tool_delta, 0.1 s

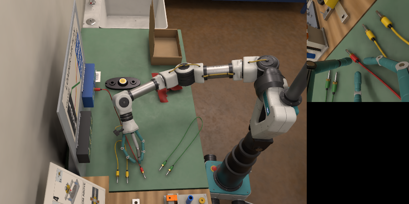R 23 1280 582, 29 67 -68, -26 74 62, 28, tips 0 -21 200, 17 10 200, -17 10 200. Camera 1314, 6 81 59, 100 -7 0

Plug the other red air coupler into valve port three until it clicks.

R499498503500500500499t500501500i499499499m501499500
